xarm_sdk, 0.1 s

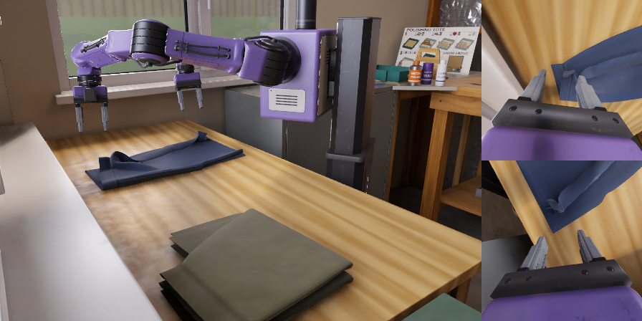R 498 -35 906, -29 23 -93, 72 69 -5, 59. L 595 360 906, -11 18 -98, -73 -68 -4, 59. Base. Camera -319 1185 1188, 42 -84 -33, -90 -44 -2
right.set_servo_cartesian([498.0, -35.1, 905.9, -176.7, -21.7, 132.3])
right.set_gripper_position(537)
left.set_servo_cartesian([595.3, 360.3, 906.1, -177.4, 11.8, -46.6])
left.set_gripper_position(538)
base.move(0.0, 0.0, 0.0)

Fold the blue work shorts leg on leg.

right.set_servo_cartesian([486.3, -29.1, 900.0, -174.9, -18.6, 121.2])
left.set_servo_cartesian([587.6, 363.8, 900.8, -176.9, 13.2, -57.0])
